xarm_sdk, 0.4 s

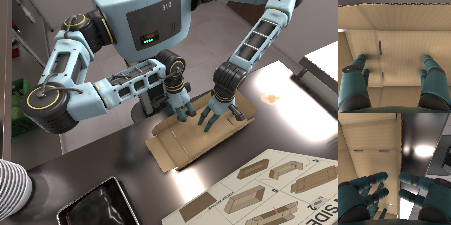R 358 -72 42, 22 0 -98, -98 0 -22, 18, tips 19 -20 109, 19 15 106, -19 15 106, -19 -20 110. L 429 47 13, 1 0 -100, 0 -100 0, 112, tips 19 66 131, 19 -66 131, -19 -66 131, -19 66 131. Base. Camera 633 -245 617, -46 21 -86, 52 85 -7
right.set_servo_cartesian([358.5, -72.3, 42.5, -167.3, 0.3, -90.1])
right.set_gripper_position(138)
right.move_thumb(18.7, -19.7, 109.2)
right.move_index(18.6, 14.6, 105.7)
right.move_middle(-18.6, 15.0, 105.8)
right.move_ring(-18.6, -20.1, 109.6)
left.set_servo_cartesian([429.3, 47.0, 13.1, -179.9, -0.5, 0.2])
left.set_gripper_position(850)
left.move_thumb(18.9, 66.2, 131.1)
left.move_index(18.6, -65.8, 131.2)
left.move_middle(-18.6, -66.1, 131.3)
left.move_ring(-18.6, 66.4, 130.8)
base.move(0.0, 0.0, 0.0)

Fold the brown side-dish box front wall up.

right.set_servo_cartesian([401.5, -72.8, 33.9, -167.7, 0.3, -90.3])
right.set_gripper_position(172)
right.move_thumb(18.6, -20.0, 109.3)
right.move_index(18.6, 19.9, 111.5)
right.move_middle(-18.6, 18.2, 110.6)
right.move_ring(-18.6, -20.4, 109.2)
left.set_servo_cartesian([428.2, 47.7, -2.9, -179.6, 0.0, -0.3])
left.set_gripper_position(764)
left.move_thumb(18.5, 60.7, 133.1)
left.move_index(18.6, -53.5, 135.0)
left.move_middle(-18.6, -53.3, 135.9)
left.move_ring(-18.6, 57.2, 134.6)
base.move(0.1, 0.0, 0.0)
